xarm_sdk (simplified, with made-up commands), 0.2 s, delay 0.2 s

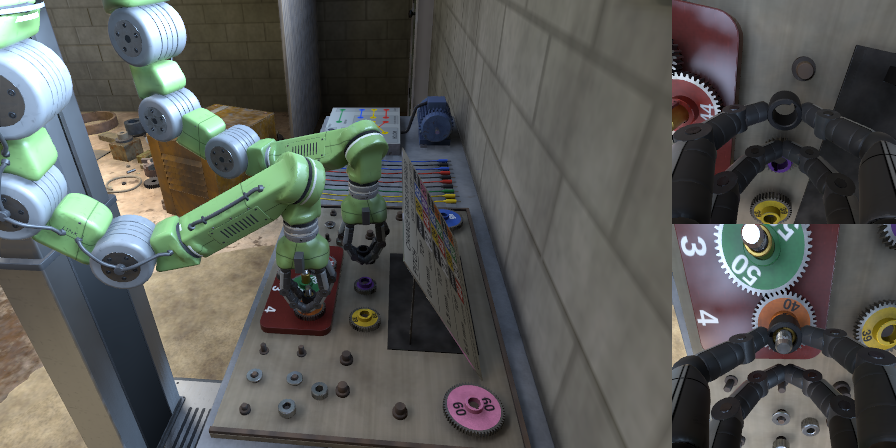R 435 -111 75, 0 0 -100, 100 4 0, 21, tips 18 -18 145, 18 19 146, -18 5 146, -18 -4 146. L 533 55 68, 0 0 -100, 99 16 0, 21, tips 19 19 145, 18 -18 146, -18 -6 146, -18 4 146. Base. Camera 585 -766 656, -11 84 -53, 99 11 -4
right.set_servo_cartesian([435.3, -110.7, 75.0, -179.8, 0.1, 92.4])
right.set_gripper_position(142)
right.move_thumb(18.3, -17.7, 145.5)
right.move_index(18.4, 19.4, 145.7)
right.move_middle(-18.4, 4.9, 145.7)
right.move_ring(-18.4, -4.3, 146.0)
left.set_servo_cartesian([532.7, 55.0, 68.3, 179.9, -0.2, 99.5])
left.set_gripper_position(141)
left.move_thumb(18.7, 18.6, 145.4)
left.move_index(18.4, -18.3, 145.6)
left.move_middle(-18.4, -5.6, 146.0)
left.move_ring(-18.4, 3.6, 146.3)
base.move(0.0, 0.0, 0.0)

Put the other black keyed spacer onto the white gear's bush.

right.set_servo_cartesian([434.7, -111.4, 71.2, -179.8, 0.0, 92.4])
right.set_gripper_position(163)
right.move_thumb(18.3, -18.9, 145.6)
right.move_index(18.4, 21.5, 146.1)
right.move_middle(-18.4, 6.0, 145.9)
right.move_ring(-18.4, -5.5, 146.2)
left.set_servo_cartesian([507.3, 67.9, 96.3, 179.8, -0.2, 138.5])
left.set_gripper_position(43)
left.move_thumb(18.7, -8.0, 132.6)
left.move_index(18.4, 19.6, 123.8)
left.move_middle(-18.4, 33.2, 118.2)
left.move_ring(-18.4, -35.3, 117.4)
